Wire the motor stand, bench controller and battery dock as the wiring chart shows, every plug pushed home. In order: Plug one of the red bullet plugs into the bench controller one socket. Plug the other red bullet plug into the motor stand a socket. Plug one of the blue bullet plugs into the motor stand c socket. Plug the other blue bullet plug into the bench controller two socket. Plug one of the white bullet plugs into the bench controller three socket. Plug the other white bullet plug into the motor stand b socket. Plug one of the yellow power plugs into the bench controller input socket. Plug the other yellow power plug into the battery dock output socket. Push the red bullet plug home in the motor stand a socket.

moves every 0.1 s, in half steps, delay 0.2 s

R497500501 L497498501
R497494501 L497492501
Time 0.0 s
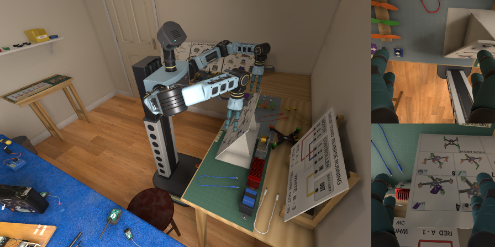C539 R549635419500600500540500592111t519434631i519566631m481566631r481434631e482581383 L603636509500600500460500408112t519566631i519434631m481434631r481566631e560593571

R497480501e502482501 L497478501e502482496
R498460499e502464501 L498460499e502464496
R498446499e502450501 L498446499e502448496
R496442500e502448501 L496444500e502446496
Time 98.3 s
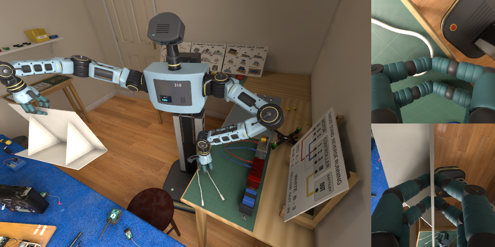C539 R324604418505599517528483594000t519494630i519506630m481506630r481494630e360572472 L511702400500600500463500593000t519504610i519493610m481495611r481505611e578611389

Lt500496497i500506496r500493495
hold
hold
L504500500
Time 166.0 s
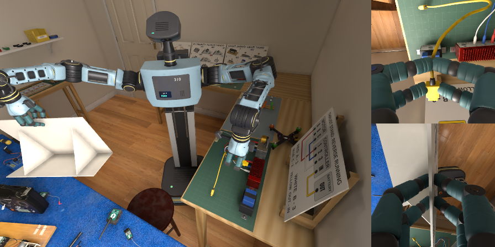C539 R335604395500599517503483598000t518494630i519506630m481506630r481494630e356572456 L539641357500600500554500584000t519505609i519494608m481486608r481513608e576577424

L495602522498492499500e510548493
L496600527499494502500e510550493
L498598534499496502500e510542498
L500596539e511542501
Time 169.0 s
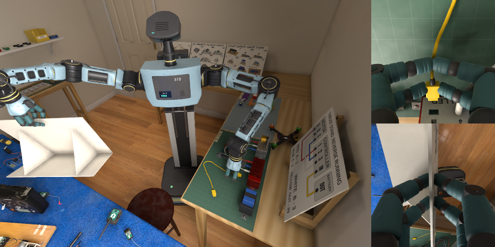C539 R335604395500599517503483598000t519494630i519506630m481506630r481494630e356572456 L549698384499600501549500587000t519505609i519494608m481486608r481513608e591603436

L519500493500502500500
L516500494
L516498494
L516498494
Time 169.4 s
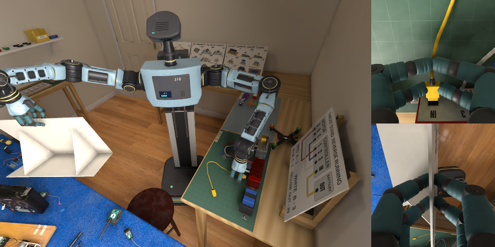C539 R335604395500599517503483598000t519494630i519506630m481506630r481494630e356572456 L552698382499600501549500587000t519505609i519494608m481486608r481513608e591603436

L516498494
L512500497
hold
hold
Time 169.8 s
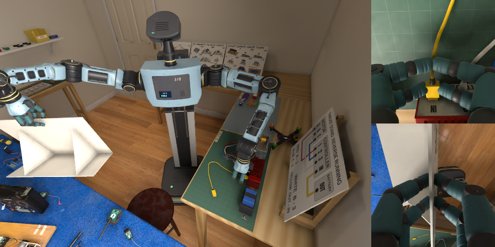C539 R335604395500599517503483598000t519494630i519506630m481506630r481494630e356572456 L555697381499600501550500587000t519505609i519494608m481486608r481513608e591604436

hold
L513500495
L519500493
L522500490
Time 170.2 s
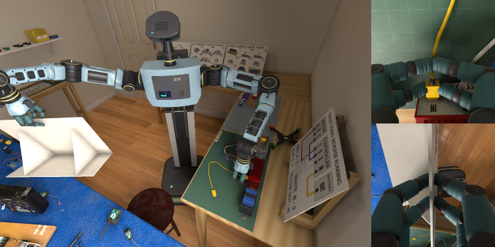C539 R335604395500599517503483598000t519494630i519506630m481506630r481494630e356572456 L555697381499600501550500587000t519505609i519494608m481486608r481513608e591604436

L525502489
L526502487
L527502488
hold
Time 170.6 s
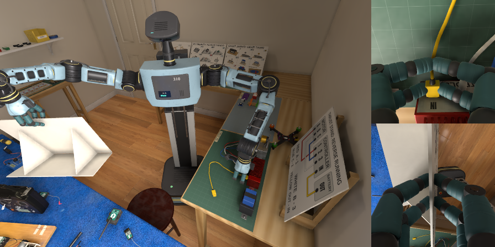C539 R334604396501599517503483599000t519494630i519506630m481506630r481494630e356572456 L555697380499600501550500586000t519505609i519494608m481486608r481513608e591604436

hold
hold
hold
L513502495
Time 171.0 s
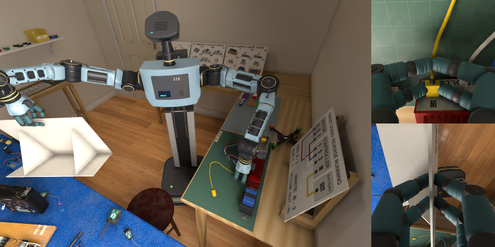C539 R334605396501599517503483599000t519494630i519506630m481506630r481494630e356572456 L556697380500600501550500586000t519505609i519494608m481486608r481513608e591604436

L507502499
L502500501
L498500504
L498500504
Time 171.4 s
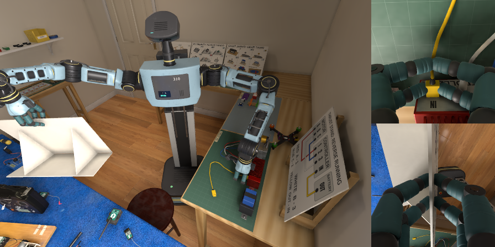C539 R335604395500599517503483598000t519494630i519506630m481506630r481494630e356572456 L556697380500600501550500587000t519505609i519494608m481486608r481513608e591604436

hold
hold
L500498504
L498500505
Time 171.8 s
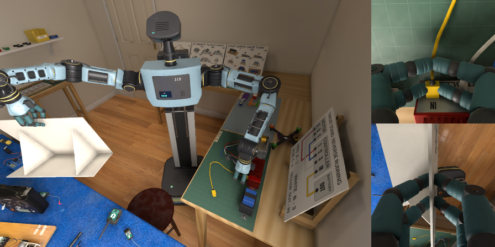C539 R335604395500599517503483598000t519494630i519506630m481506630r481494630e356572456 L556698380499600501550500587000t519505609i519494608m481486608r481513608e591604437

hold
hold
hold
L501498503
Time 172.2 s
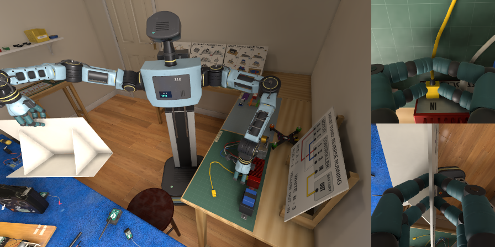C539 R335604395500599517503483598000t519494630i519506630m481506630r481494630e356572456 L556698380499600501550500587000t519505609i519494608m481486608r481513608e591604437

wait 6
Rm500460464r500541458
Rt500528480i500461464m500461463r500541457
Rm500462463r500540457 Lt500490489i500516484m500517485r500483486
Rm500460463r500541457 Lt500501496i500503494m500508494r500493494
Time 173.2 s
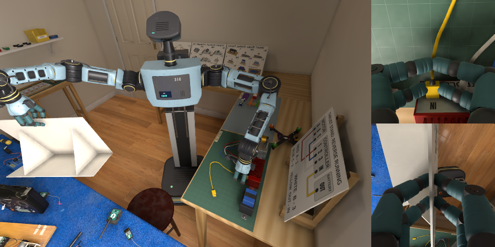C539 R335604395500599517503483598000t519494630i519506630m481506630r481494630e356572456 L556698380499600501550500587000t519505609i519494608m481486608r481513608e591604437

Lt500514500i500488500m500495500r500505500
Ri500460465r500541459 Lt500514500i500483501m500492501r500509501
Lt500516502i500483502m500491501r500510501
Lt500508501i500490501
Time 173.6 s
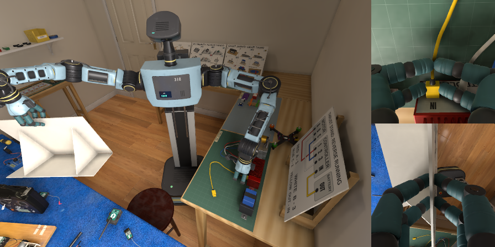C539 R335604395500599517503483598000t519494630i519506630m481506630r481494629e356572456 L556697380499600501550500587005t519512608i519490607m481484608r481516608e591604437

L502500501m500497501r500503501
hold
Lm500501500r500499500
Lm500501500r500499500
hold
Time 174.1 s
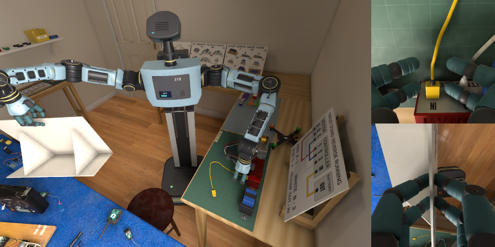C539 R335604395500599517503483598000t519494630i519506630m481506630r481494630e356572456 L556698380499600501550500587029t519523609i519477609m481477609r481523609e591604437

hold
L498484505
L489462510
L476446509500506500500
L465448504500516500500
L451462491500532500500
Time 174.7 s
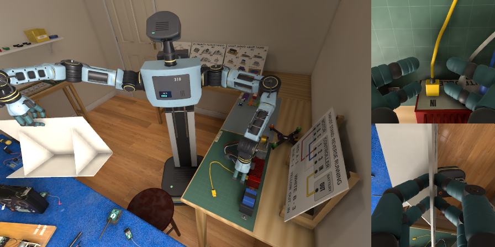C539 R335604395500599517503483598000t519494630i519506630m481506630r481494630e356572456 L555694381499600500550500587029t519523609i519477609m481478609r481523609e592602438

L437478480500548500500
L424490470500562500500
L415498465500568500500e445500433
L412504466498570499500e439500432
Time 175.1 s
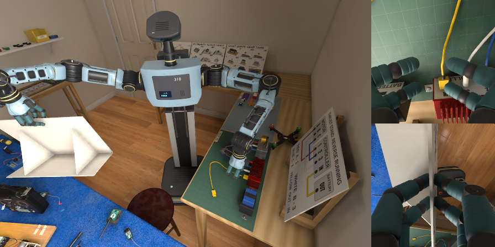C539 R335604395500599517503483598000t519494630i519506630m481506630r481494630e356572456 L547688380499600501564500577029t519523609i519477609m481478609r481523609e590601435

L416512468497568501500e436506438
L424518470497564501500e437510445
L435520475497556501500
L447518480497546501500
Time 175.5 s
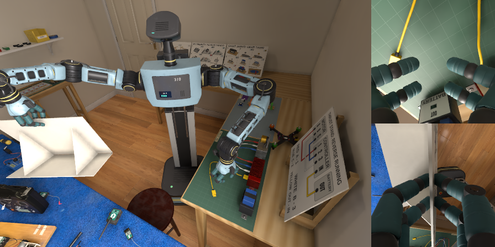C539 R335604395500599517503483598000t519494630i519506630m481506630r481494630e356572456 L532688373500600501590499544029t519523609i519477609m481478609r481523609e580601423

L461514484497534501500
L476510491499522502500
Rt499528481i500460464
hold
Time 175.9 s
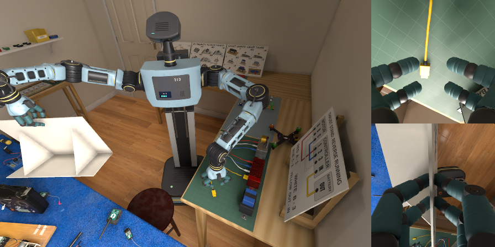C539 R335604395500599517503483598000t519494630i519506630m481506630r481494630e356573456 L521692368500600500599500513029t519523609i519477609m481478609r481523609e571604416

hold
L504502502
L500522500
L497542501498502499500
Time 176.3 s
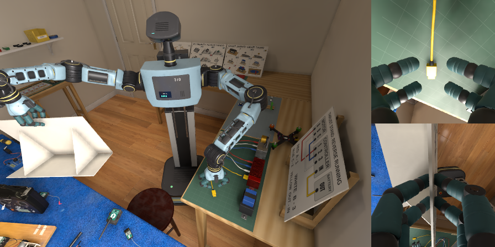C539 R335604395500599517503483598000t518494630i519506630m481506630r481494630e356573456 L520692368500600500599500511029t519523609i519477609m481478609r481523609e570604416

L497548501
L499542502
L502536501500500500500
L503532503
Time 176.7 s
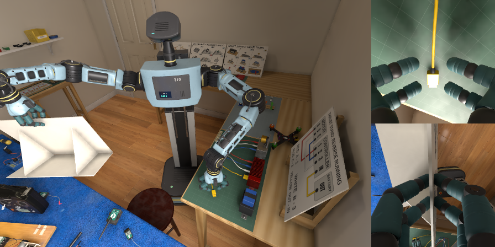C539 R335604395500599517503483598000t518494630i519506630m481506630r481494630e356573456 L519699368500600500600500510029t519523609i519477609m481478609r481523609e568607415

L503520503
hold
hold
hold
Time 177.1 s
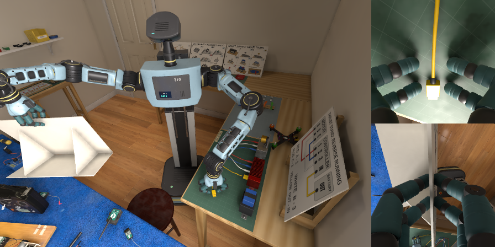C539 R335604395500599517503483598000t518494630i519506630m481506630r481494630e356573456 L519704368500600500600500510029t519523609i519477609m481478609r481522609e567611414

L504504502
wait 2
Lm500499501
Li500501501
hold
Lr500501501
Lt500495501i500505501m500504501r500496501
Li500505500
Lt500495500i500505500m500505500r500495500
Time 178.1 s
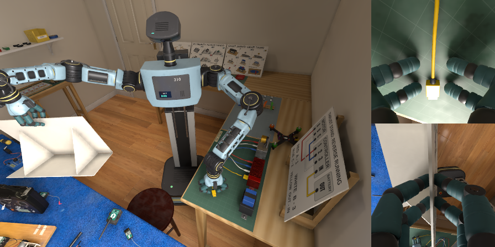C539 R335604395500599517503483598000t518494630i519506630m481506630r481494630e356573456 L519704368500600500600500510028t519522609i519478609m481478609r481522609e567611414

Lt500495500i500505500m500505500r500495500
L501504503t500495500i500505500m500505500r500495500
Lt500495500i500505500m500505500r500495500
Lt500495500i500505500m500500501r500500501
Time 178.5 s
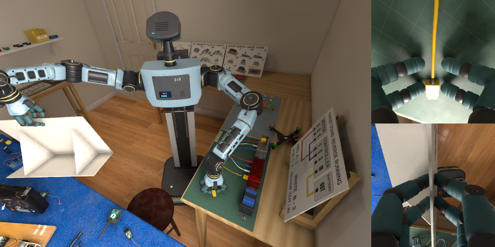C539 R335604395500599517503483598000t518494630i519506630m481506630r481494630e356573456 L519704367500600500600500510014t519515609i519485609m481484609r481516609e567611414

Lt500495500i500505500m500499500r500501500
L503504503t500495500i500505500
Rt501528480i500460463r500541460 Lt500495500i500505500
Lt500496501i500504501
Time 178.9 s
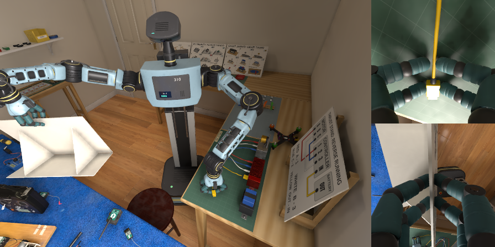C539 R335604395500599517503483598000t518494630i519506630m481506630r481494630e356573456 L519704367500600500600500510003t519509609i519490609m481484608r481516608e567611414

Lt500496501i500504501
Lt500495501i500505501
Lt500498500i500505500
Lt500494495i500509493m500509495r500491495
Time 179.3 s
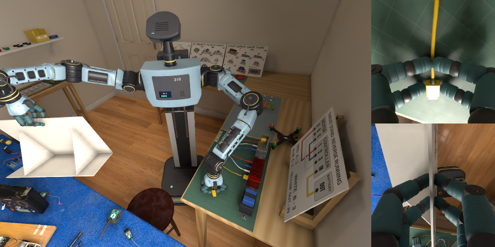C539 R335604395500599517503483598000t519494630i519506630m481506630r481494630e356573456 L519704367500600500600500510000t519506610i519492610m481483609r481517609e567611414

Lt500489490i500516485m500517488r500483488
Lt500485485i500521477m500521481r500479481
Li500520479m500520482r500480482
Lt500486487i500520480r500481483
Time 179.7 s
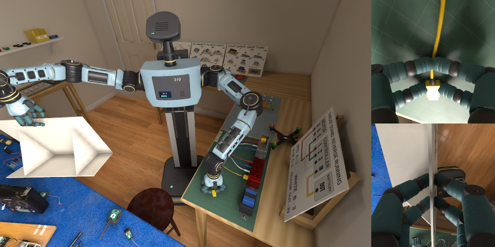C539 R335604395500599517503483598000t519494630i519506630m481506630r481494630e356573456 L519704368500600500600500510000t519505609i519494609m481486608r481514608e566611414

Lm500519483
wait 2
L503484503500494500500
L504468502500488500500
L505454498498482499500e510472502
